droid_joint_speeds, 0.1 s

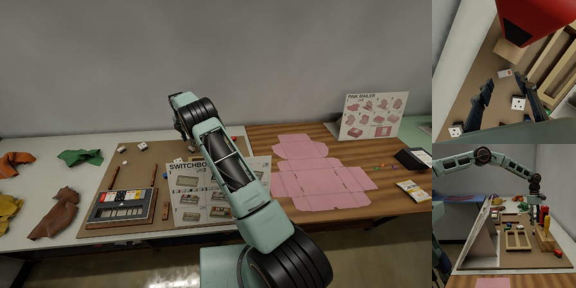R joints -26 69 -10 49 5 61 65, 673 234 107, 6 -6 -100, -70 -71 0, 58. Torso joints 423. Base. Camera 0 129 780, 69 -5 -73, -8 -100 0

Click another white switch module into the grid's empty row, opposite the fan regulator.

[0.02, 0.11, 0.00, -0.02, 0.01, -0.09, 0.03, 0.58, -0.001, 0.000, 0.000, 0.00]
